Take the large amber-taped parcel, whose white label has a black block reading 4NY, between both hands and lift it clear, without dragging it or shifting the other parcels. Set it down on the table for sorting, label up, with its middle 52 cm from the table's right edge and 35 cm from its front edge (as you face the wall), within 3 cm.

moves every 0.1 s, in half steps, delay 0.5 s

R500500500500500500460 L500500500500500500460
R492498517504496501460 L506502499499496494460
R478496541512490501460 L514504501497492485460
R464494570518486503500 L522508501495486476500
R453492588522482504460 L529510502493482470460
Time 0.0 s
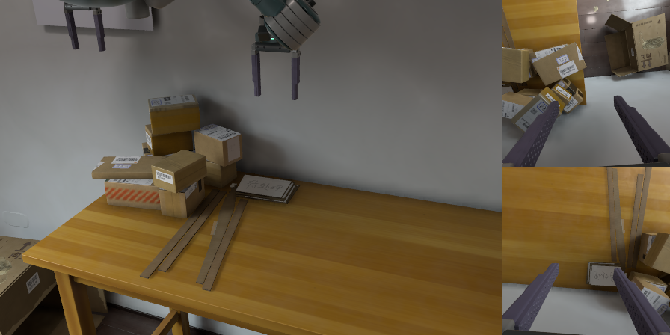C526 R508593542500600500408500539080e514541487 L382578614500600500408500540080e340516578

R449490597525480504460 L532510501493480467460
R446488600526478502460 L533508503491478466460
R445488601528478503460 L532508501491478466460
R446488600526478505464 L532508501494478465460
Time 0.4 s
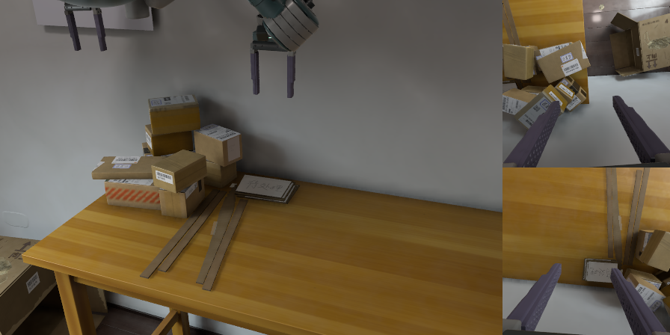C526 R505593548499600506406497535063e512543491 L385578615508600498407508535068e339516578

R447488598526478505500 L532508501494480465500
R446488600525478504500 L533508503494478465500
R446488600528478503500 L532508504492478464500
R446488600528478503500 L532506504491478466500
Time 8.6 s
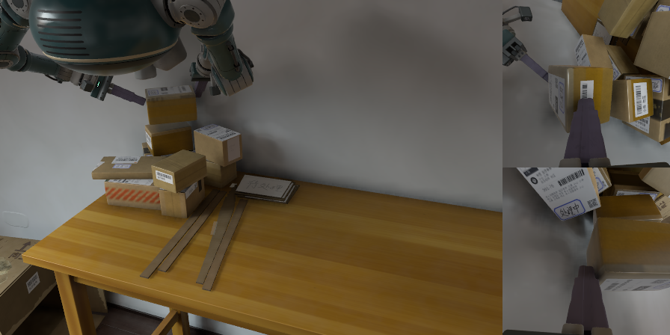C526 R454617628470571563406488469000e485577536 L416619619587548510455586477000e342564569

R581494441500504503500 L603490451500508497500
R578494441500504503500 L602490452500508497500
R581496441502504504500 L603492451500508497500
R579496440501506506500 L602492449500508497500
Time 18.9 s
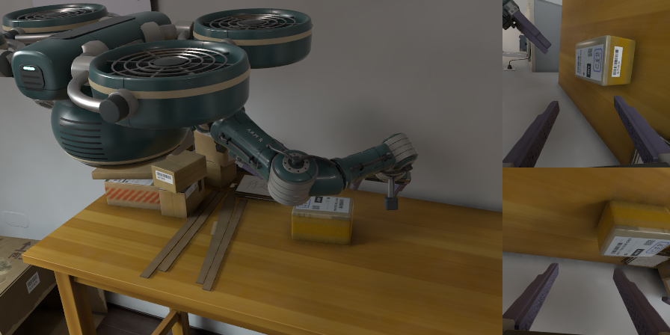C526 R564645521501572570401489513080e511604459 L514647556583548472449586498080e409621575

done
